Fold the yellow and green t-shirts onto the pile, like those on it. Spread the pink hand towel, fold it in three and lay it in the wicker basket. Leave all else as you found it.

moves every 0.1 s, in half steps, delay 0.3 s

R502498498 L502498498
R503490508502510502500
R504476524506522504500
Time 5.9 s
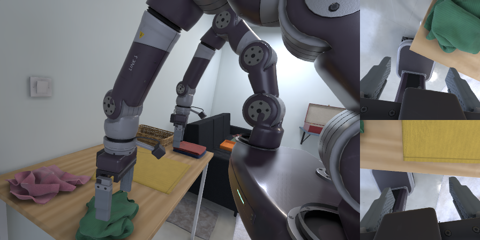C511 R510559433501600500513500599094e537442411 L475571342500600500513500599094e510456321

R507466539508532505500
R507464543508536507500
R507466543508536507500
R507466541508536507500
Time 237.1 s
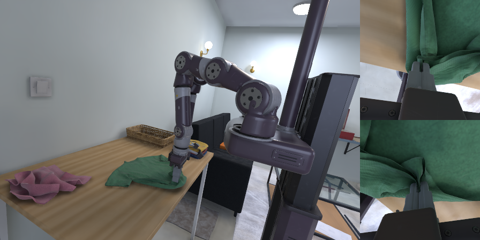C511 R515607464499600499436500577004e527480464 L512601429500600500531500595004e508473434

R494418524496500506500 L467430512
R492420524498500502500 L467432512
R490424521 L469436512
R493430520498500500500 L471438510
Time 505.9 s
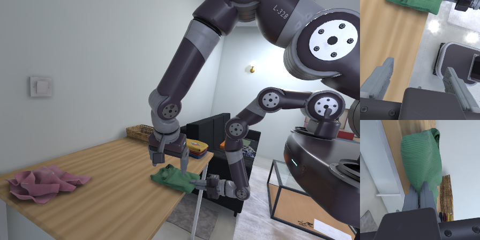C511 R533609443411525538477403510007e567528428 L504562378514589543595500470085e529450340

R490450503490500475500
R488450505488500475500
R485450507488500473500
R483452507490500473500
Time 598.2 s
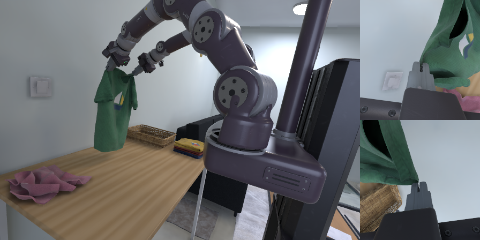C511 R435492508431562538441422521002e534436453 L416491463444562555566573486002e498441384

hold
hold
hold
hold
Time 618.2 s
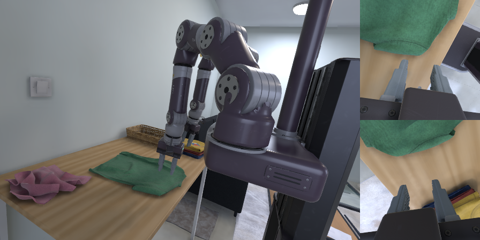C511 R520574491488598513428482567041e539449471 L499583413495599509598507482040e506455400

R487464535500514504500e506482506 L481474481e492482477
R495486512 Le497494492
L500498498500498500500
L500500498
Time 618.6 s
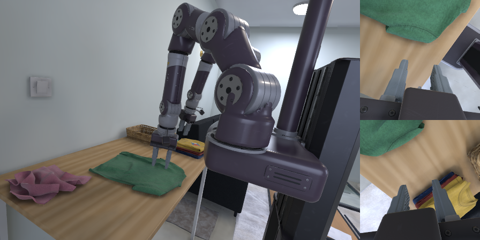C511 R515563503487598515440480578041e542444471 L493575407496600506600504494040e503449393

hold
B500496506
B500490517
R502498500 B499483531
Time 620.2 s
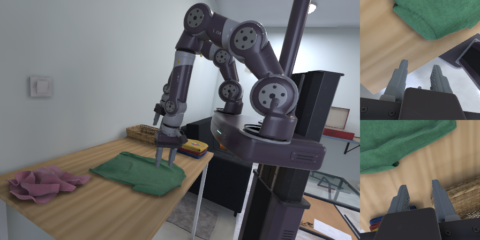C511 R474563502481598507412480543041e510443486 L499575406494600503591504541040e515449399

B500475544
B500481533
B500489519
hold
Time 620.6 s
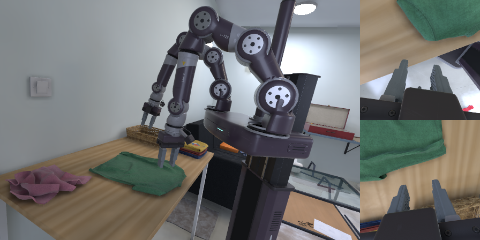C511 R459563497480598504406480526041e499443487 L501575406493600502582504557040e517449402

hold
R489504481496514500494 L500506500500494500497 B500500500
R474512466494528500500 L496514504500490498500
R465518461492536499500 L491520507500488498500
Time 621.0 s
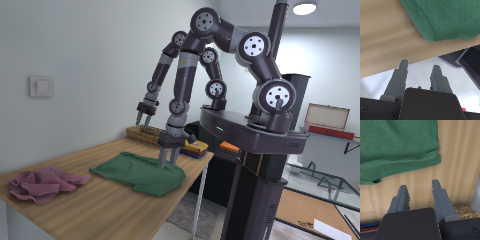C511 R455563495480598503405480522041e497443487 L501575406493600501579504561040e518449402

R465518459492536499500 L491520507500486500500
R467516458490536499500 L494518506500486500500
R469514458490536499500 L496516504500486500500
R469514458492536501500 L496516504500488500500
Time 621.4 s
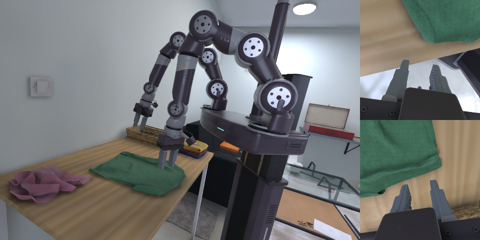C511 R450566488481598503411482541035e492448482 L500578407494600501575503566037e515452404

R469516460492534501500 L494518506500488498500
R467516460490534499500 L492518505500486498500
R467516460490534499500 L494518506500486500500
R467514458492536501500 L494518506500488500500
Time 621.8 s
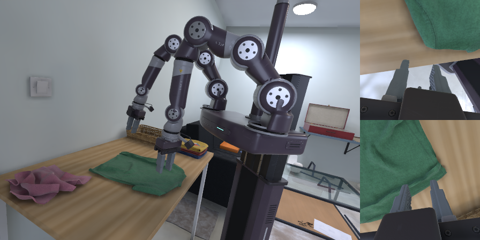C511 R443569480482598502424485563035e487453477 L498582408495600501568503573037e512456405

R467514458492536501500 L494518506500488498500
R467514460492534499500 L494516506500486498500
R467516460490534499500 L494518506500486500500
R467516460490536501500 L494518506498486500500
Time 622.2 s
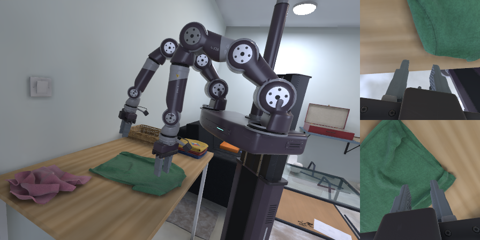C511 R435573472483598500443490581035e483459473 L496586409496600501561502579037e510460407

R469516460492536501500 L492518505498488500500
R475526458492534499500 L494518506500488498500
R481536457492532499500 L494518506500488498500
R485542459492530499500 L492516505500486500500
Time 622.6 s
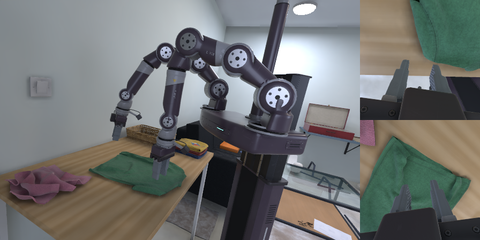C511 R428577463483599499466495594035e479466468 L495591411497600501553501585037e507464408

R485542459494530500500 L492516505500486500500
R485542459494532498500 L494518506498486498500
R485544457492532497500 L494518506498488498500
R485544459492532499500 L494518506498488498500
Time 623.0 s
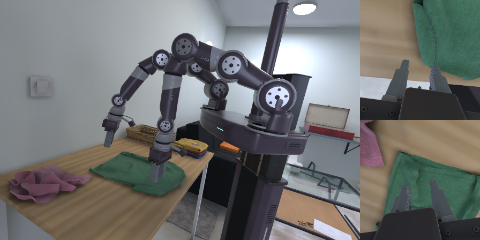C511 R423585455484599498488501599035e476476463 L493595412498600501545500590037e505468409

R485544459494532500500 L492516505498486500500
R485542459494532500500 L494518506498486500500
R487538461492528499500 L494516506498488498500
R492524475494518500500 L496510504
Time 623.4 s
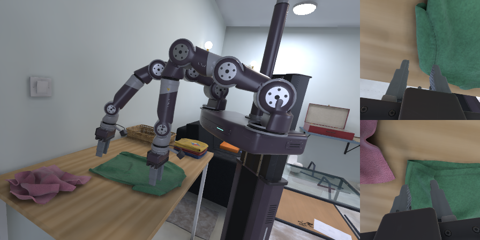C511 R419595446485599497512505599035e474488458 L491599413499600501536499593037e503473410

Le545516487
R502498498500502502500 Le545512485
Le545512485
Le545512485
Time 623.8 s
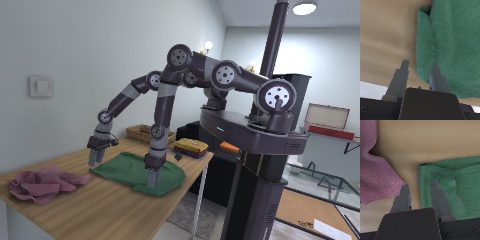C511 R417602440486599496529508595035e474497456 L490602414500600500529500596037e503475411

L502498498
hold
R502502500 L502502500
R504518506500498496500 L504520504
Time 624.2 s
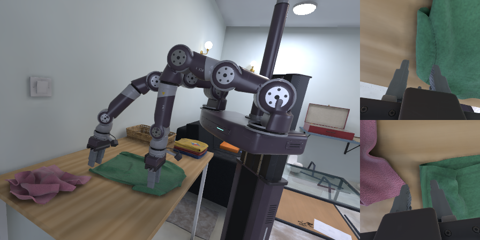C511 R417602440485599496529508595035e474497456 L490602414500600500530500596037e503475411

R503536512502500494500 L505538508
R501540510502500496500 L505542508
R502534504 L502532504
R502522500500500500500 L502522500
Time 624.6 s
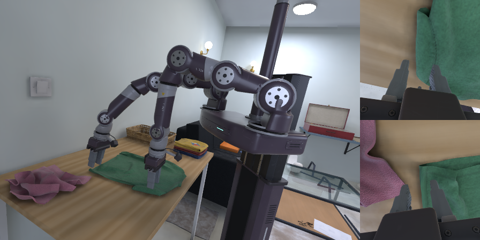C511 R417604441487599496529507595035e474502456 L490605415500600500530500595037e502479412

R504514498 L502514498
R502508498 L502510498
R502506500 L502506498
hold
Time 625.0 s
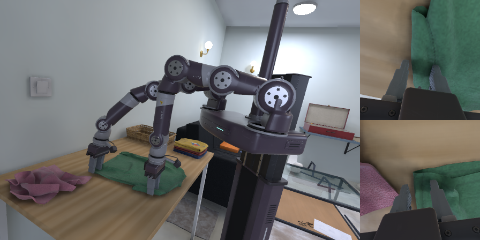C511 R417611442489599497529506595035e474509457 L490611416500600500530500596037e501485413

hold
hold
hold
R502502500500500500495 L502500500500500500495
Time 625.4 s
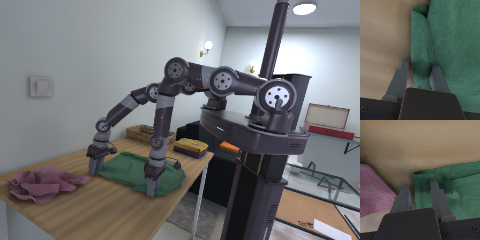C511 R417612442489599497529506595034e475510457 L490612415500600500530500596037e501486413

hold
R502502500500500502495 L502500498500500500495
L502500498500500500495
R504502498500500500495
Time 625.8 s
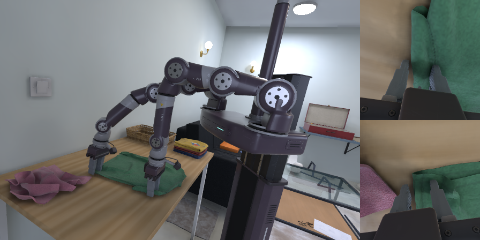C511 R417612442489599497529506595030e475510457 L490612416500600500530500596032e501486413

L502500498500500500495
R502502498498500500495
L502500498500500500495
R504500500500500502495
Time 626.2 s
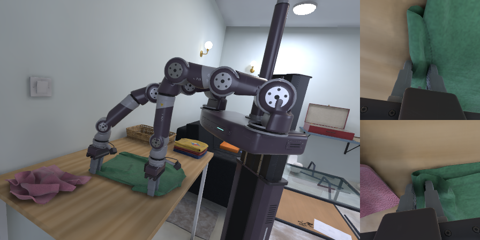C511 R417612442489599498529506595019e475510457 L490612416500600500530500596023e501486413

L502500498500500500495
R504502498500500500497
L502500498500500500496
R502500500500500500497
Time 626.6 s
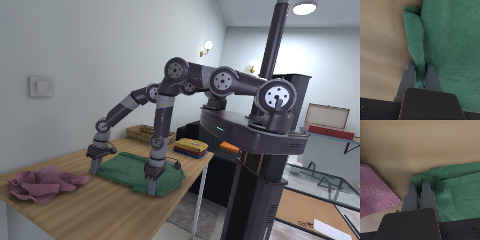C511 R417612442488599497529506595009e475509457 L490612416500600500530500596013e501486413

L502502498500500500497
hold
R504500500500500500504
hold
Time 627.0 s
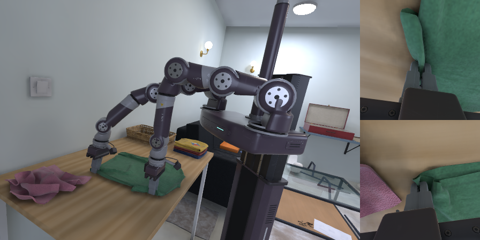C511 R417612442489599497529506595003e475510457 L490612415500600500530500596004e501486413

L502500498500500500497
hold
hold
L502502498500500500504
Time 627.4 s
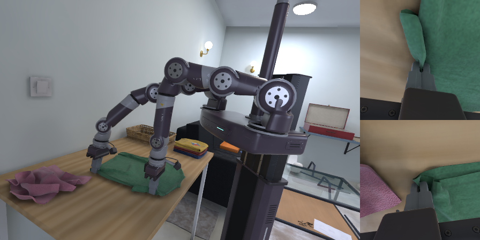C511 R417612442489599497529506595003e475510457 L490612415500600500530500596004e501486413

hold
hold
hold
R504484502 L504482502
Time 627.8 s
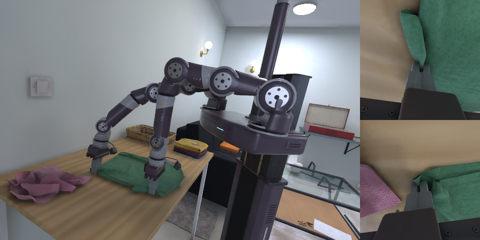C511 R417612442489599497529506595003e475510457 L490612415500600500530500595004e501486413

R506470504502500498500 L506462506498498498500
R505460510502500496500 L507454513
R509462517 L509456521498500496500
R510466523500500496500 L512460527
R510470527 L514464533498500498500
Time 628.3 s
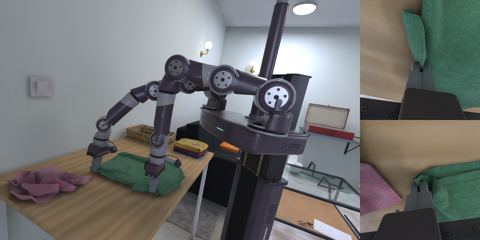C511 R417609442489599497529506595003e474504457 L490608416501600500529500596004e502480414

R512476531502500496500 L515470539498500498500
R514478533502500496500 L515474543498500496500
R516484535502500496500 L517482545
R513488537502500496500 L517488547498500498500
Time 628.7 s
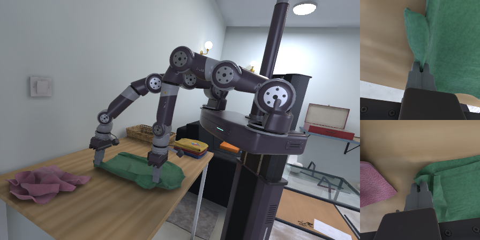C511 R418602447492600498529505595003e473496460 L493600423502600498529501596004e506473419

R513494539502500496500 L519494547
R515498539502500496500 L519500547498500498500
R513504537 L519506547
R514510535502500496500 L517512543498500498500
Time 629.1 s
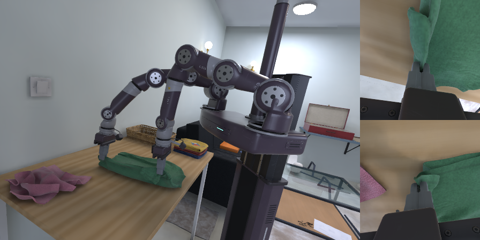C511 R421600455494600499529503596003e473492464 L495597433504600497529502596004e511472427

R514514531 L515518539
R512516529500500496500 L514522535498500498500
R510520523 L512526529
R507524519502500498500 L510530523498500498500
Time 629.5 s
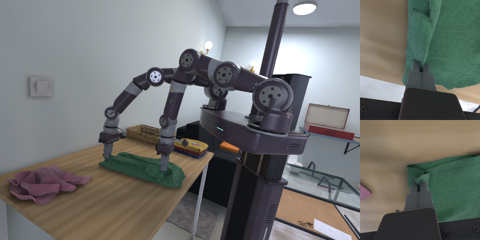C511 R423601463497600500529501596003e472492469 L498599442506600495529503596004e514475434

R507528513502500496500 L507532517
R504526506 L505530510500500498500
R504516502 L504520502
L502508500500500500500
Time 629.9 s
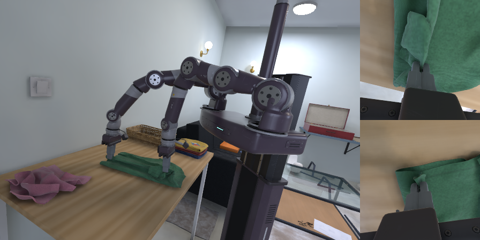C511 R425606468499600500529501596003e472496471 L500604448507600494529504596004e515480437

hold
hold
L502498498
hold
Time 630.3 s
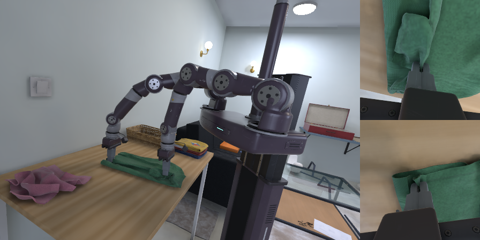C511 R425609469500600500529500596003e472500471 L500608449508599493529504596004e515485438

R502498498498500500500
R502498498488500503500 L502498498492500501500
R502498498475500508500 L502498496484502505500
R502496498467500510500 L502498496479502507500
R500496498467500512500 L502498498479502507500
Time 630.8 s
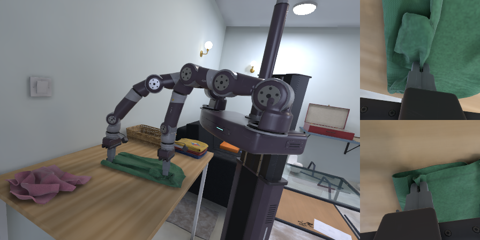C511 R425609468500600499529501596003e472500472 L500608449508599493529504595004e516485439

R500496496467500512500 L500498498479502507500
R502496496467500510500 L500496496479502507500
R502494496465500510500 L502496496481504507500
R500494498465500512500 L502496496481502507500
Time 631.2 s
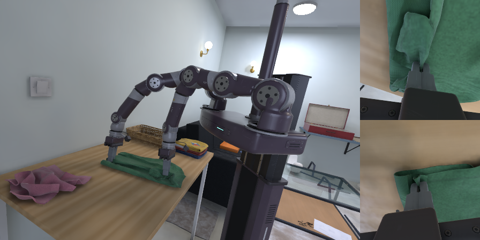C511 R425609468493597477529524593003e472499480 L500608449504598479530519593004e519488443

R500494498467500512500 L502498496479502507500
R500494498467500512500 L502498496479502507500
R502492496467500512500 L502498496479504507500
R502492496469500510500 L502496496481502507500
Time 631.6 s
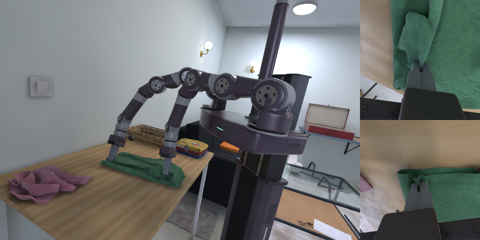C511 R425609468487588454526548584003e475503489 L500608448500594466531533589004e522491447

R502494498479500507500 L502496498488500505500
hold
hold
hold
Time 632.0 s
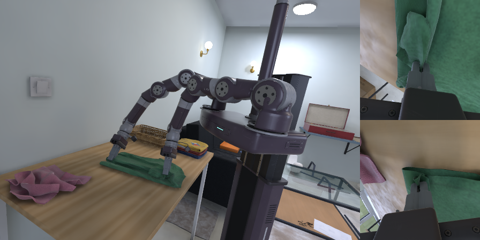C511 R425608467481575436522566571003e477510494 L500607448495588453530546583004e526496450

hold
hold
hold
R502492500498500502527 L502496500500502500526
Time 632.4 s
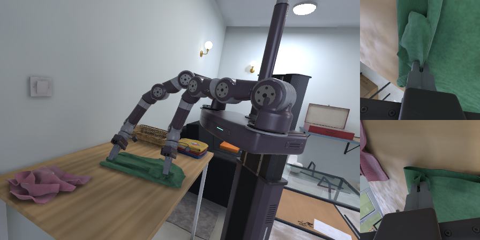C511 R425608467480574435522568570003e477510495 L500607448495588452530547583004e526496450

R502488500 L502494500
R506488506500500500500 L504492504500500500500
R509490515 L507490511
R510488525 L509486519
R512482531502498500500 L510480523502500500500
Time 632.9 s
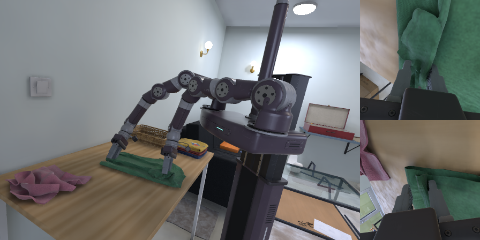C511 R425607467480573435522568570030e477509495 L500607448495588452531547583030e526495450

R514470533512500497500 L508468523512498499500
R514454533525500492500 L509456517522498498500
R524438532533500490500 L505442508530498496500
R538430533535500488500 L504434500532498494500
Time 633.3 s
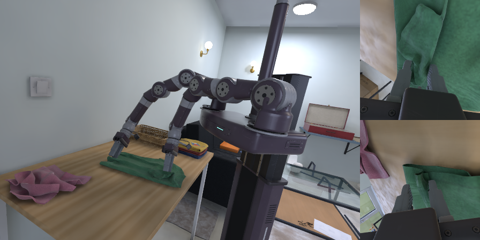C511 R426604473481574436522567571030e478503498 L502604452495588453531546583030e527491451

R549430538533500488500 L502432496535496492500
R549438540531498490500 L500440494532498494500
R534462527521498493500 L500462496520498497500
R513484509
